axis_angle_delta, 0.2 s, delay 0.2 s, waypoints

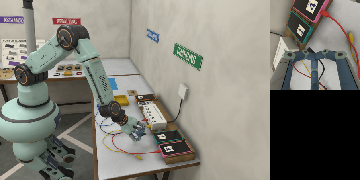R 524 -291 73, 64 6 -76, -76 -4 -65, 1, tips 0 -7 132, 8 4 133, -9 4 133. Base. Camera 303 -957 708, 22 86 -46, 97 -23 5

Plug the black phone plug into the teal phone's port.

position: 3.1 -0.8 -3.0; rotation: -0.11 0.73 -0.67 4.1; gripper: 0.0; thumb: 0.0 0.2 -0.1; index: -0.5 -0.2 -0.5; middle: 0.5 -0.2 -0.4
base: -0.1 0.0 0.0
